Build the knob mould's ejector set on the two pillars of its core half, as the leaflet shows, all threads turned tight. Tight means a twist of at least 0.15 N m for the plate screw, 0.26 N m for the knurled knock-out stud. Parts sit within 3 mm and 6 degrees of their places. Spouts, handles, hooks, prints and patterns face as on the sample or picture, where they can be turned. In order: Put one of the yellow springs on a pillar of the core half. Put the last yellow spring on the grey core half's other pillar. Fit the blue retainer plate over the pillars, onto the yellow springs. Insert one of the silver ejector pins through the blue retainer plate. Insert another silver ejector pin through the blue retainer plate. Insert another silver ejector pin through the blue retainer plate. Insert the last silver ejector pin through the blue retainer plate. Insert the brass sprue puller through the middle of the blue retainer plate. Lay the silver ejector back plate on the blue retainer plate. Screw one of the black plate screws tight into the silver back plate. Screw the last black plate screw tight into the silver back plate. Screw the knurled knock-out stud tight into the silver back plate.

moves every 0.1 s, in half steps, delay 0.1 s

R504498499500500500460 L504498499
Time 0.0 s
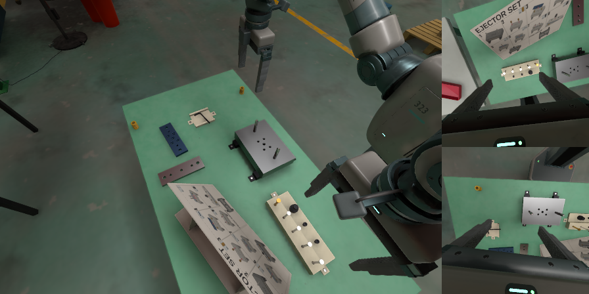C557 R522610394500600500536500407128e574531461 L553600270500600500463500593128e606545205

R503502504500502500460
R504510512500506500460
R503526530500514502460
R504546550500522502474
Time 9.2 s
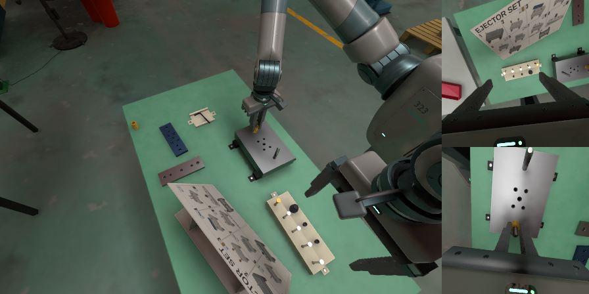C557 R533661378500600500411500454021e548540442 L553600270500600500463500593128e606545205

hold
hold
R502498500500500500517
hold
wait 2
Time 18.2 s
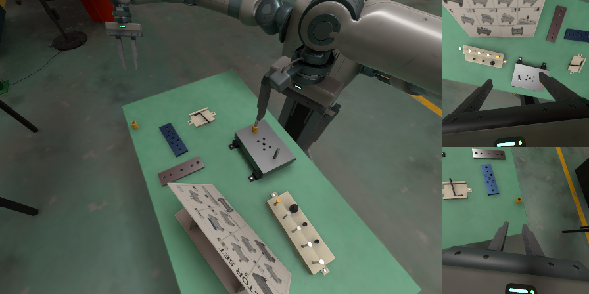C557 R396637437498586448402489485038e460596528 L538600328500600500425500566128e616545294

R486526438502498488500e455536424
R489518433504498487500e454530416
R492512428506498489500e455520414
R494506428509498490500e457514410
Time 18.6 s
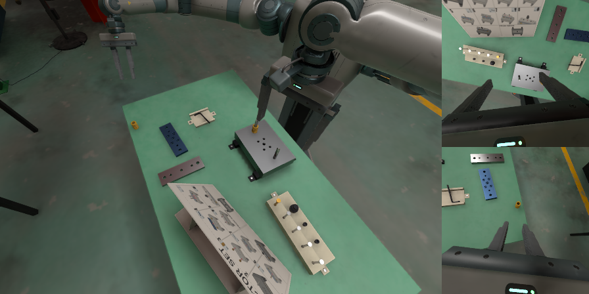C557 R393641427505586449401496484038e453601516 L538600328500600500425500566128e616545294

R498500427511498490500e458502408
R500494429513498490500e460494403
R505488430517500491500e464484405
R507482434519502491500e468476406
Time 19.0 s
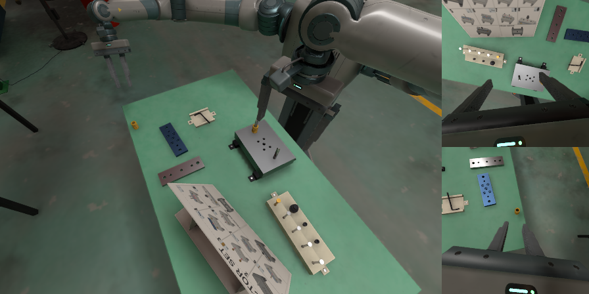C557 R393641416511589455401503483038e447601503 L538600328500600500425500566128e616545294

R508476440521504492500e473470409
R509470444521506494500
R508466450522506496500
R509462454522506498500e484464415 Le496500501
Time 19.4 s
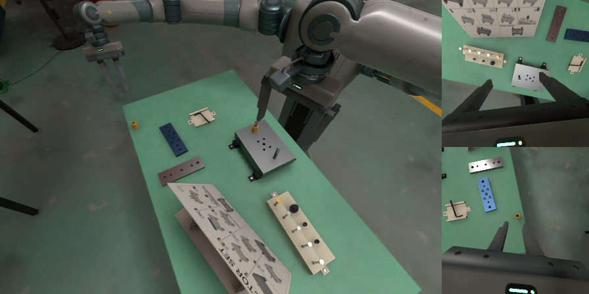C557 R394638407513593465401509486038e443596489 L538600328500600500425500566128e616545294

R507460458522508500500e487456419
R508458462523508502500e489452423
R507458466525510504500
R507462470525510506500
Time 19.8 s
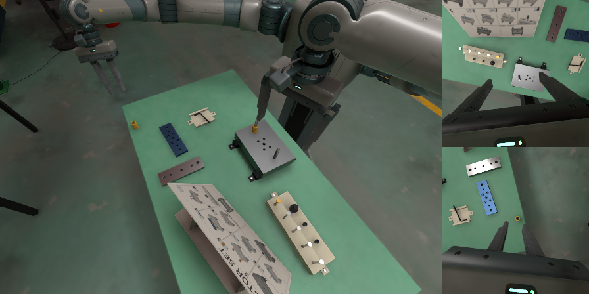C557 R394632401512596476401510492038e441589478 L538600328500600500425500566128e616545294

R508468472528512508500
R506474477526512510500
R505480481524510512500
R506484485522510513500
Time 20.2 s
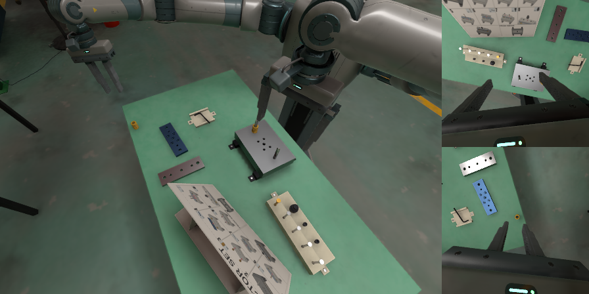C557 R395628397507599489400506499038e441585469 L538600328500600500425500566128e616545294

R506488487520508511500
R504490489516508510500
hold
R503494495507504505500
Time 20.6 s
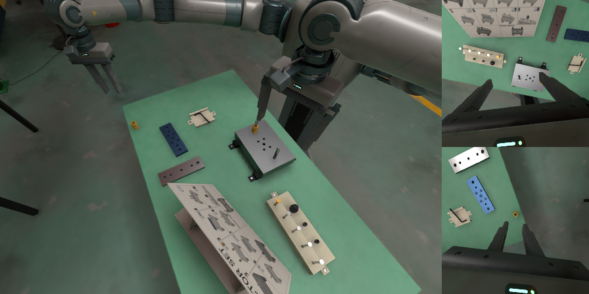C557 R395627395501600499400501504038e441582463 L538600328500600500425500566128e616545294

hold
R504496499
hold
hold
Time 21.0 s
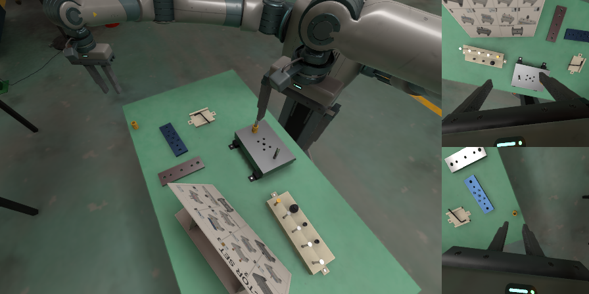C557 R395626395500600500400500504038e441582462 L538600328500600500425500566128e616545294

hold
R504510501500498500506 L509506490500498500500
R504526501500496500500 L513516478500496500500
R504556501500494500500 L522536452500492502500
R504584501500490500500 L533554428500488502500
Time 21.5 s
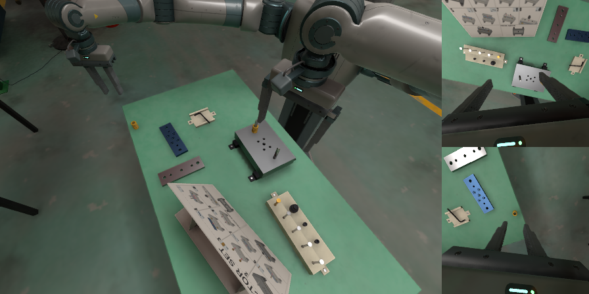C557 R395630395500600500400500503044e441584463 L539602325500600500424500565128e617547293

R505612503500486500500 L541570404500484500500
R505630503500484500500 L549580391500482500500
R503636504500484500500 L550584384500480500500e567568467
R503634504498484500500 L552586384500480500500e570562472
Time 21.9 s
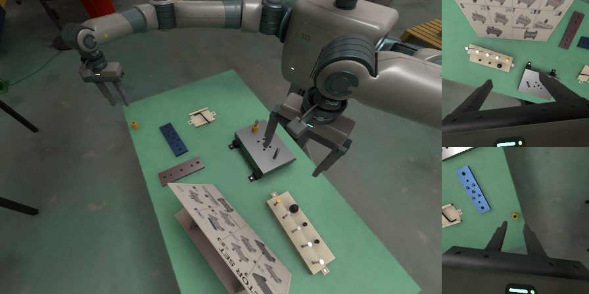C557 R395649395500600501400500495044e441593466 L545614309500600500418500558128e628556287

R503618504498486500500 L551586382500480500500
R505600503498488500500 L551586382500480500500
R503572504 L551584382498480500500
R505548503500494500500 L550582388498480500500
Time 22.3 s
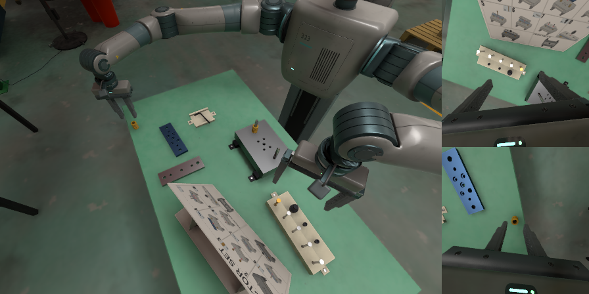C557 R395666395500600500401500488044e441600468 L553627291500600501413500549128e638566284

R502524502 L544574399498482500500
L539562417498486500500
L530546438498490500500
L519530458498492500500
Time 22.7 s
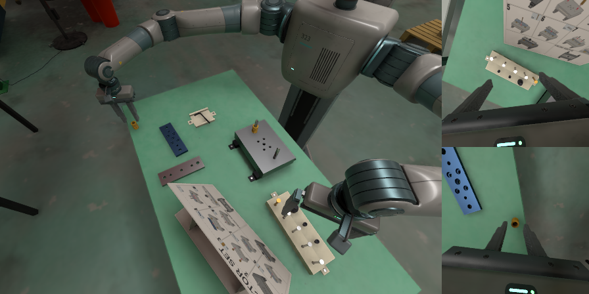C557 R395669395500600500401500487044e441602468 L559638276500600501409500541128e644573282

R502498502 L513516478
Le498498500
hold
L502498500
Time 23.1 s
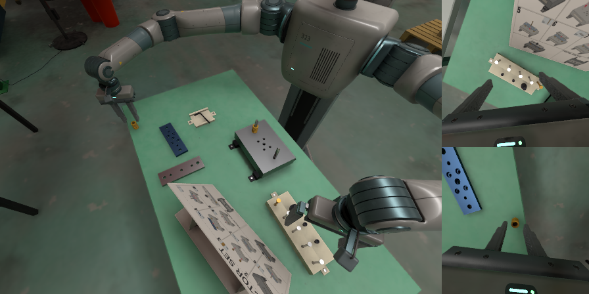C557 R395670396500600500401500487044e441602468 L560640273500600500408500539128e646574282

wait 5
L504496501
hold
hold
R502510500
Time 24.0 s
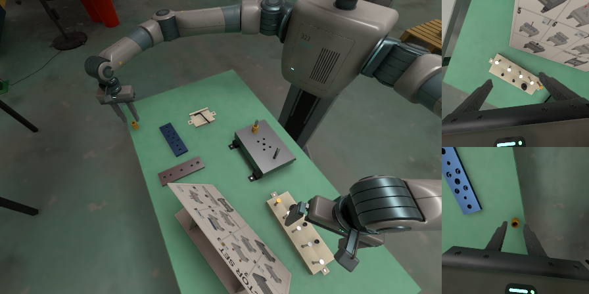C557 R395670396500600500401500487044e441602468 L561640273500600500408500539128e646573282

R502522500
R502534502
R502538502
R502536502
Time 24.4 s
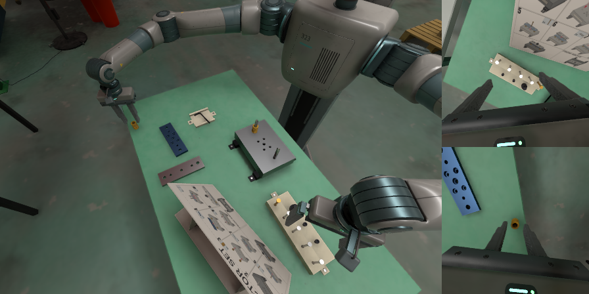C557 R395673395500600500401500487044e441604467 L561640273500600500408500539128e646573282

R502530502
hold
hold
R504502501
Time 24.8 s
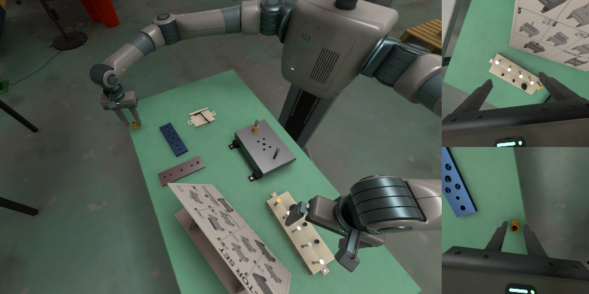C557 R395678396500600500401500487044e441606467 L561640273500600500408500539128e646573282

R504500501500500500460
R502498502500500500460
R502498502500500500467
hold
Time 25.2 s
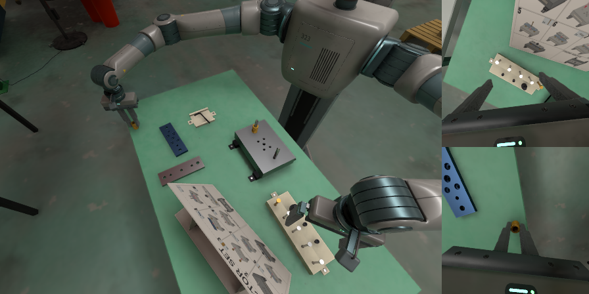C557 R395678396500600500401500487022e442606467 L561640273500600500408500539128e646573282

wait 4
R502484500
R504468499
R517442495
R539424490498498502500
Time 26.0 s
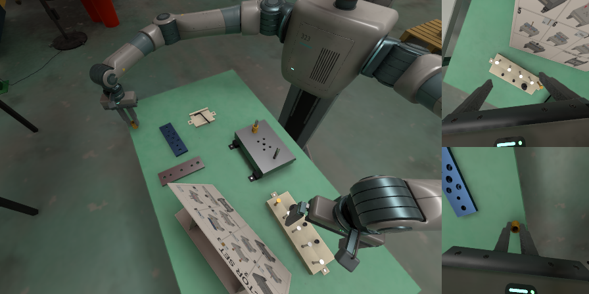C557 R396675395500600500401500487022e441604468 L561640273500600500408500539128e646573282

R575424477498496502500
R608438466500492500500e500474512
R631454458500492498500
R640464454502490498500
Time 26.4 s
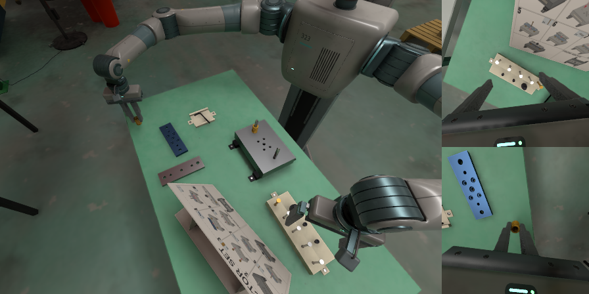C557 R409665391499600500401499484022e441600471 L561640274500600500408500539128e646573282

R644468454500490498500
R646468453500490498500
R647468455500490498500
R648468453500490498500
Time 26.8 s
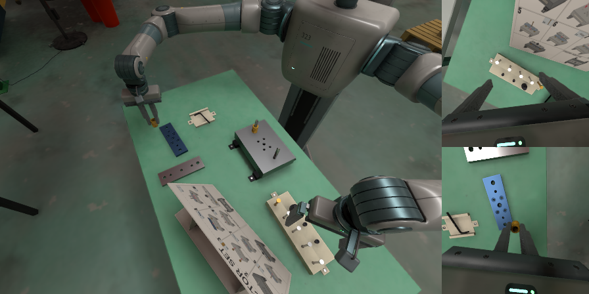C557 R431660384499600499402499479022e441599469 L561640273500600500408500539128e646573282

R648468453502490498500
R646468453502492498500e501488435
R646468453500492498500
R645468456500492498500
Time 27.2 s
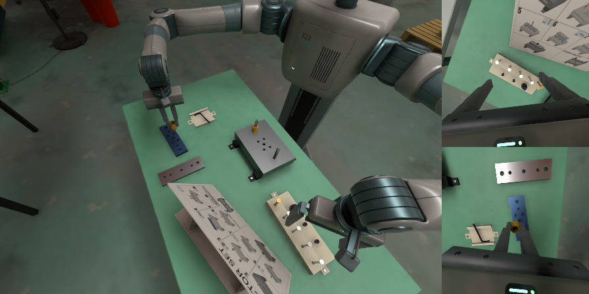C557 R453655376499600500403499474022e441597460 L561640273500600500408500539128e646573282

R647468455500490498500
R645468456500490500500
R647468455500490500500
R645468456500490500500
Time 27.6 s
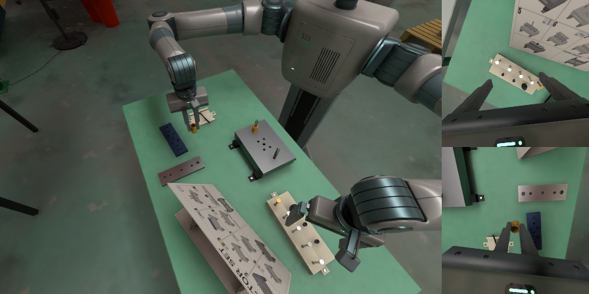C557 R476651369499600500405499469022e443596446 L561640273500600500408500539128e646573282

R645468456500490498500
R645468456500490498500e537478382 Le494504499
R645468456500490498500e545476379
R645468456500492500500e553472378
